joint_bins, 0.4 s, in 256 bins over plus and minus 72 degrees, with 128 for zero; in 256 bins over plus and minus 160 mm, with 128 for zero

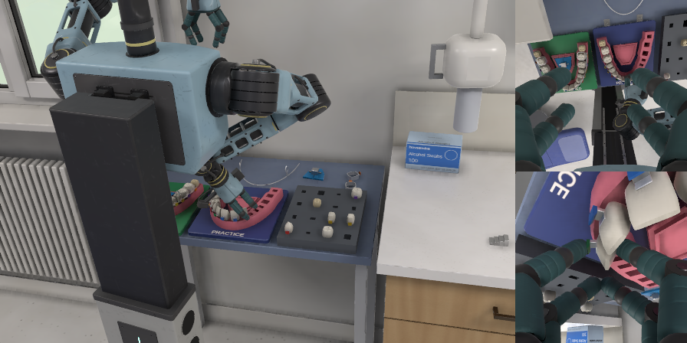R joints 69 9 -128 119 -137 99 -101, 261 -96 69, 38 -34 -86, 68 74 0, 20, tips 19 -18 131, 19 19 131, -19 7 129, -19 -7 128. L joints 116 25 -86 91 -66 104 -20, 432 62 480, 0 0 -100, 0 -100 0, 50, tips 19 33 131, 19 -33 131, -19 -33 131, -19 33 131. Torso joints 854. Base. Camera -851 -679 913, 78 38 -50, 40 -91 -8

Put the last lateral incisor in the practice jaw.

128 128 128 128 128 128 128 12 128 128 128 128 128 127 128 128 128 128 128 128 128 128 128 128 128 128 128 115 128 128 128 128 128 128 128 128 128 128 128 128 128 128 128 128
